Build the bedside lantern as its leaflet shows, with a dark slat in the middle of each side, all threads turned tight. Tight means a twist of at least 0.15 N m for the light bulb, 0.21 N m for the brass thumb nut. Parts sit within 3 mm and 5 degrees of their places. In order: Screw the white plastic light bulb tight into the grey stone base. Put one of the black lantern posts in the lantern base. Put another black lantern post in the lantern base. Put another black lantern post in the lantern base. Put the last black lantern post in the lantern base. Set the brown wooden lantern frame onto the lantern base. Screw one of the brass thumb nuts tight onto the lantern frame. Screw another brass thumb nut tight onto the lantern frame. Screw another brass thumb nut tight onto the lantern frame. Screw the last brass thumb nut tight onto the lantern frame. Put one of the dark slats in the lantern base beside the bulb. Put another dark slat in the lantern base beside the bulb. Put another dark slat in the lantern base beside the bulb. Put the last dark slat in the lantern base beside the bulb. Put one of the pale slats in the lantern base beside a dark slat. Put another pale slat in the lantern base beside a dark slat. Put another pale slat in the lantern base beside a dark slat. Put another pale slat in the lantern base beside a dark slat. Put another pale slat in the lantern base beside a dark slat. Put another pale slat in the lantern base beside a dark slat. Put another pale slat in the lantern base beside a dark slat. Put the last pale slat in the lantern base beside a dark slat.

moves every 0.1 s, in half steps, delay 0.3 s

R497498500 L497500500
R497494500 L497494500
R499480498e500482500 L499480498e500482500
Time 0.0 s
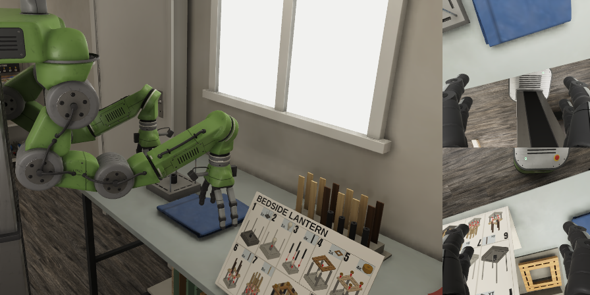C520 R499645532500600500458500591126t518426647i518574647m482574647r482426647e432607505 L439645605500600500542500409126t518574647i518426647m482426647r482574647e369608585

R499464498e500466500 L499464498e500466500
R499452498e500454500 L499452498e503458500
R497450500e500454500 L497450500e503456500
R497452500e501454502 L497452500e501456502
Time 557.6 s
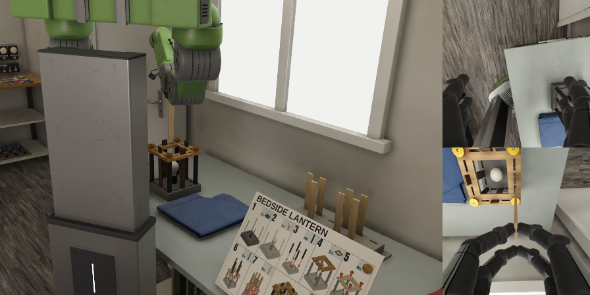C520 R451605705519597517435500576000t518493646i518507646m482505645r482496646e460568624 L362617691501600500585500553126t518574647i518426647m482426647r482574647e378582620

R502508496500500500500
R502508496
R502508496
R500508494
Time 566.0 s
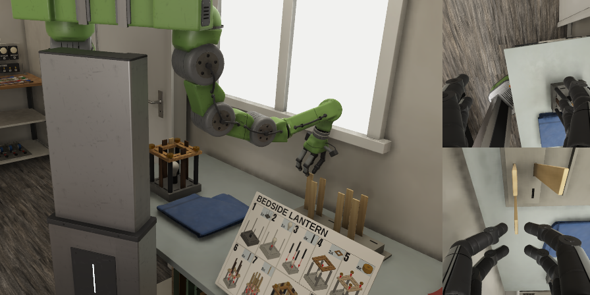C520 R583652632484597520423501436022t518481647i518519647m482519646r482481647e528597579 L363617691500600500585500553126t518574647i518426647m482426647r482574647e378582620

hold
hold
R496500498
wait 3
R500498500t500504500i500495500m500496500r500505500
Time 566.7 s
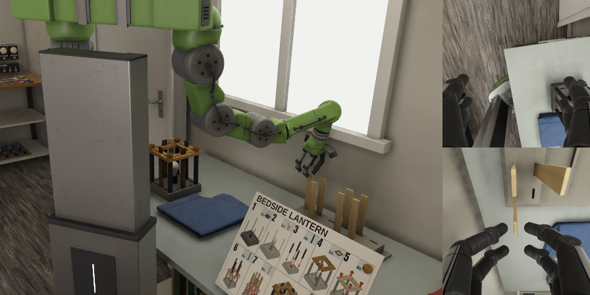C520 R583653632484597521423501436022t518481647i518519647m482519646r482481647e527598579 L363617691500600500585500553126t518574647i518426647m482426647r482574647e378582620

Rt500505500
Rt500505500i500495500m500496500r500505500
R499498498t500505500i500494500m500496500r500505500
Rt500505500i500495500m500496500r500505500
Rt500505500i500494500m500496500r500505500
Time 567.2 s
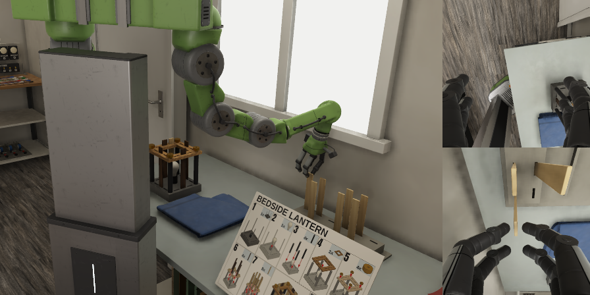C520 R583653633484597521424501436013t518486647i518515647m482516646r482485647e527598579 L363617690500600500585500553126t518574647i518426647m482426647r482574647e378582620

Rt500505500i500494500m500495500r500506500
Rt500505500i500494500m500495500r500506500
Rt500500499i500499499m500495500
Rt500500499m500495500r500503500
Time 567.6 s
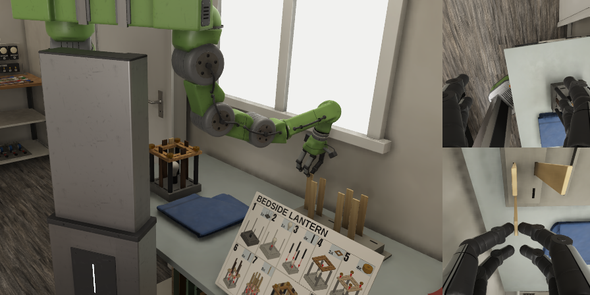C520 R583653633484597521424501436004t518491647i518510647m482512646r482490647e527598579 L363617690500600500585500553126t518574647i518426647m482426647r482574647e378582620

Rt500507497i500490496m500494498r500507497
Rt500518492i500476488m500481489r500521488
Rt500526486i500465478m500469479r500533477
Rt500528483i500461474m500466476r500535474
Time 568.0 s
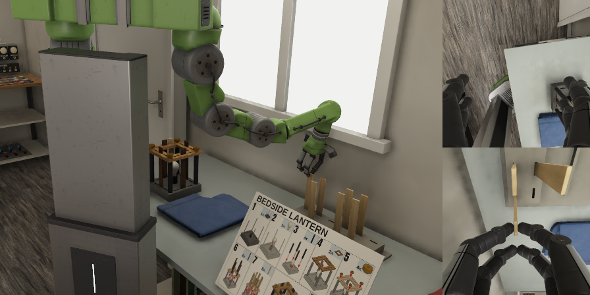C520 R583653633484597521424501436002t518491647i518509647m482507647r482494647e527598579 L363617690500600500585500553126t518574647i518426647m482426647r482574647e378582620

R499496498
R499490498t500526484
R499470498r500534476
R497446497
R497416497
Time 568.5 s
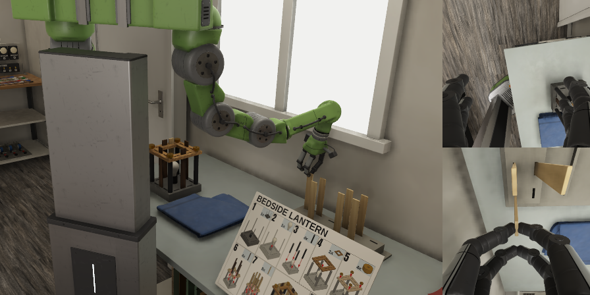C520 R583653633484597521423501436000t518494646i518508647m482506645r482496646e527598579 L363617690500600500585500553126t518574647i518426647m482426647r482574647e378582620

R499392498
R499376498
R499368498
R500368500
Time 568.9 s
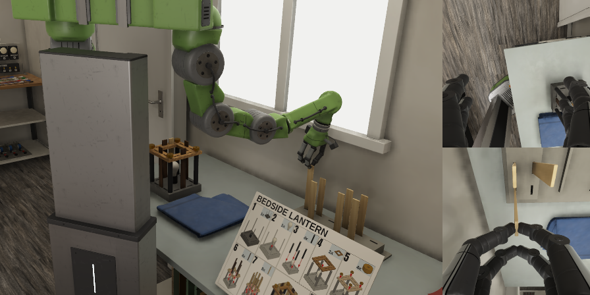C520 R583639633485597521423502436000t518494646i518508647m482506645r482496646e528591580 L363617691500600500585500553126t518574647i518426647m482426647r482574647e378582620

R491374505500496500500
R462402527500486500500
R429436553498474501500
R410468570498468501500
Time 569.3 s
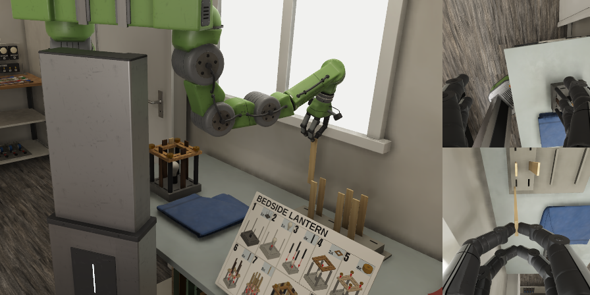C520 R583611633485597521424502436000t518494646i518508647m482506645r482496646e530574582 L363617690500600500585500553126t518574647i518426647m482426647r482574647e378582620

R399488576498466501500
R395498577498464501500
R395498574501462502500e460482539 Le500502503
R395498569501464502500
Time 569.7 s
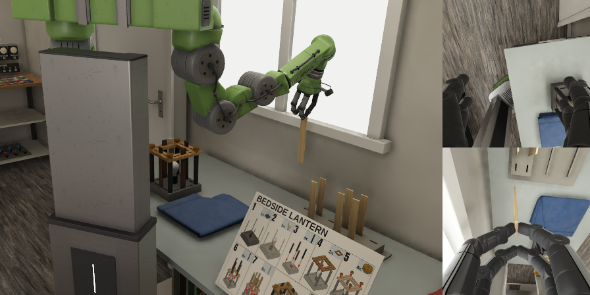C520 R568600645481597517437502422000t518494646i518508647m482506645r482496646e523565588 L363617690500600500585500553126t518574647i518426647m482426647r482574647e378582620

R392498564501464502500
R388500557501464502500
R384498552500464500500
R382498546500464500500
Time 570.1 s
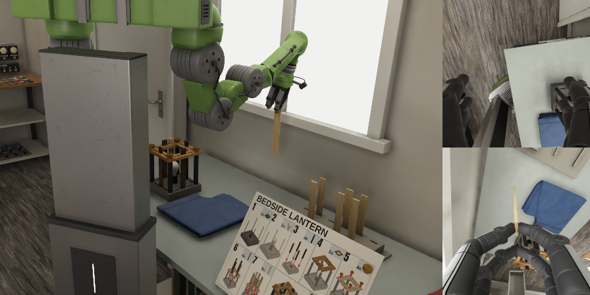C520 R548599660477597511458501409000t518494646i518508647m482506645r482496646e516562595 L362617691500600500585500553126t518574647i518426647m482426647r482574647e378582620

R378498542500464503500
R378498536500464503500
R378498533501466502500
R377498529501466502500
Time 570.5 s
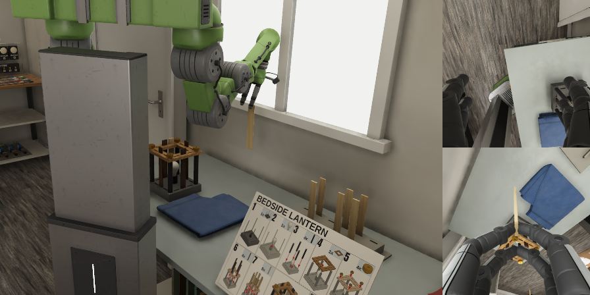C520 R522600672475597504485500401000t518494646i518508647m482506645r482496646e506561602 L362617691500600500585500553126t518574647i518426647m482426647r482574647e378582620

R377498526500466500500
R376498522500466500500
R375498520501466502500e445502537
R374498516501468502500
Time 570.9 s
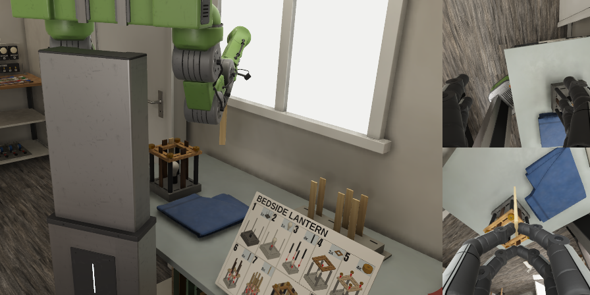C520 R492600681474597496515500401000t518494646i518508647m482506645r482496646e492559611 L362617691500600500585500553126t518574647i518426647m482426647r482574647e378582620

R374498513500468503500
R374496513501468502500
R376498512500468500500
R383500508500470500500
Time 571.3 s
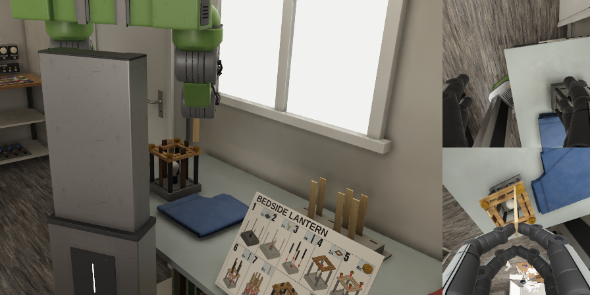C520 R468600685476597490537499407000t518494646i518508647m482506645r482496646e482559616 L362617691500600500585500553126t518574647i518426647m482426647r482574647e378582620

R399504508501474502500
R436518505503484503500
R473528499501494502500
R497520497501498502500
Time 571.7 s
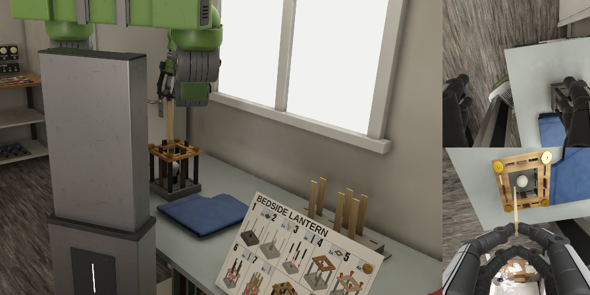C520 R437600688480596482560498420000t518494646i518508647m482506645r482496646e465554625 L362617691501600500585500553126t518574647i518426647m482426647r482574647e378582620

R503506497
R505500496
hold
hold
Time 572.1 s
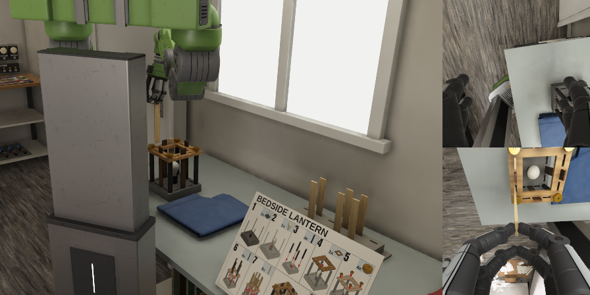C520 R431604689481596482565498424000t518494646i518508647m482506645r482496646e462556626 L362617691501600500585500553126t518574647i518426647m482426647r482574647e378582620

hold
R503498495
R506498495
hold
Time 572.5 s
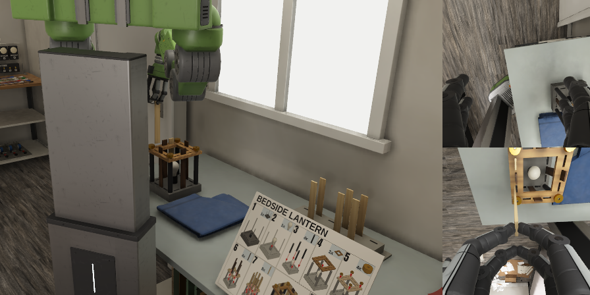C520 R431605689480596482565499424000t518494646i518508647m482506645r482496646e462556626 L362617691501600500585500553126t518574647i518426647m482426647r482574647e378582620

hold
hold
hold
R500500494
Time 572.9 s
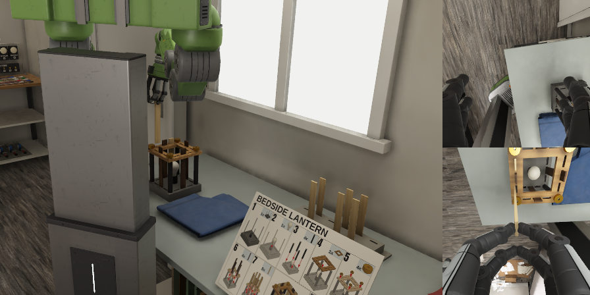C520 R431605689480596482565499424000t518494646i518508647m482506645r482496646e463557626 L362617691501600500585500553126t518574647i518426647m482426647r482574647e378582620

R501504492500498500500
R502506490
R503508492499498498500
R503508492
R502508493
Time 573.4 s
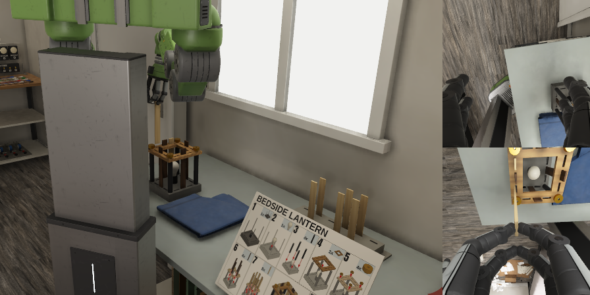C520 R431605689481596481565499424000t518494646i518508647m482506645r482496646e463557626 L362617691501600500585500553126t518574647i518426647m482426647r482574647e378582620

R502508496
R502508496
R502508496
R502510496
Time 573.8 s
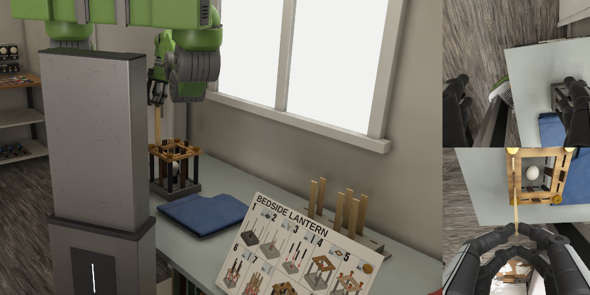C520 R431607688481596481566498425000t518494646i518508647m482506645r482496646e462558626 L362617691501600500585500553126t518574647i518426647m482426647r482574647e378582620

R503510495
R503498495
hold
hold
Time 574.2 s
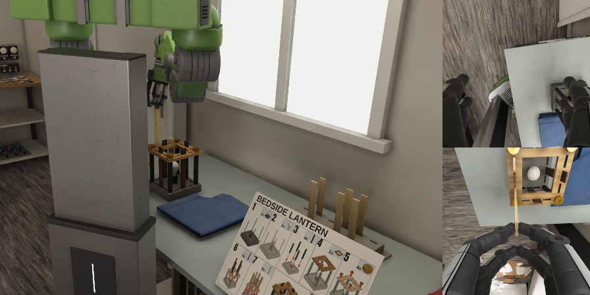C520 R431609688481596481566498425000t518494646i518508647m482506645r482496646e462559626 L362617691501600500585500553126t518574647i518426647m482426647r482574647e378582620

hold
hold
hold
R502486493
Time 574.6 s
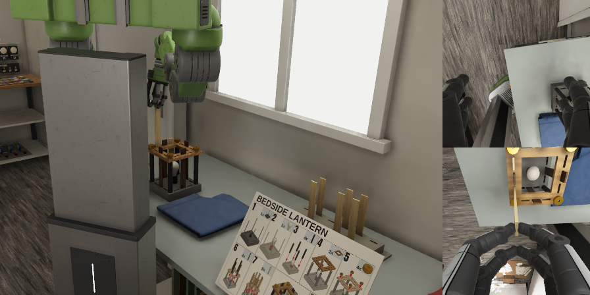C520 R431609688481596481566498425000t518494646i518508647m482506645r482496646e462559626 L362617691501600500585500553126t518574647i518426647m482426647r482574647e378582620

R503478495
R502476496
R502482496
R502488496
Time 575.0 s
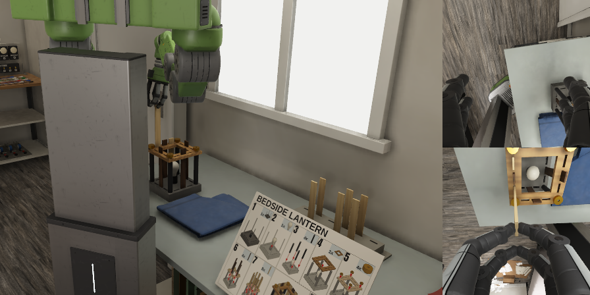C520 R431608688481596481566498425000t518494646i518508647m482506645r482496646e462559626 L362617691501600500585500553126t518574647i518426647m482426647r482574647e378582620

hold
hold
hold
R502502496
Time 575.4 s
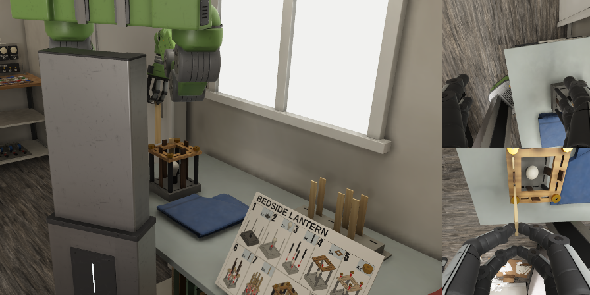C520 R431604688481596481566498425000t518494646i518508647m482506645r482496646e462556626 L362617691501600500585500553126t518574647i518426647m482426647r482574647e378582620

R502506496
R502508496502500499500
R502510496
R502508496
R502508496
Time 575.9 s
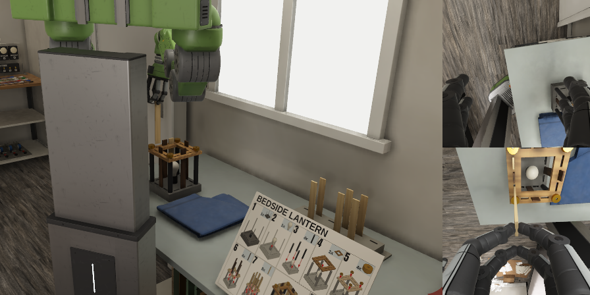C520 R431605688481596481566498425000t518494646i518508647m482506645r482496646e462556626 L362617691501600500585500553126t518574647i518426647m482426647r482574647e378582620

R502508496
R502510496
R502510496
R502508496
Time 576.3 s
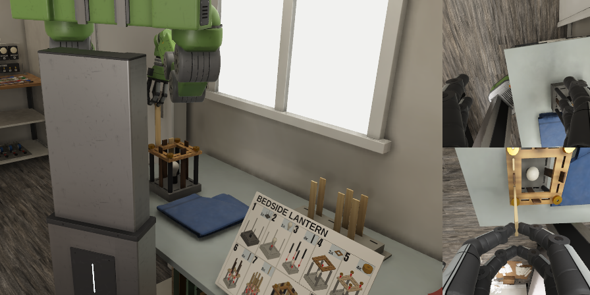C520 R431607688482597481566498425000t518494646i518508647m482506645r482496646e462558626 L362617691501600500585500553126t518574647i518426647m482426647r482574647e378582620

R503506495
hold
hold
R502498496
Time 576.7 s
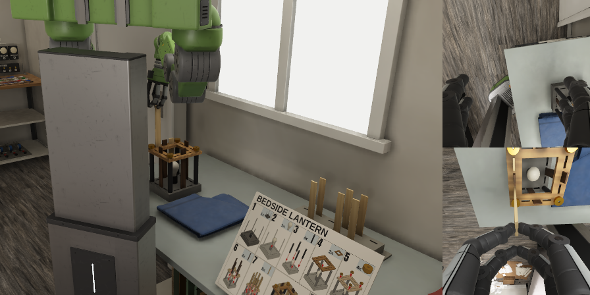C520 R431609688482597481566498425000t518494646i518508647m482506645r482496646e462560626 L362617691501600500585500553126t518574647i518426647m482426647r482574647e378582620

hold
R502510496
R502534496
R502560496
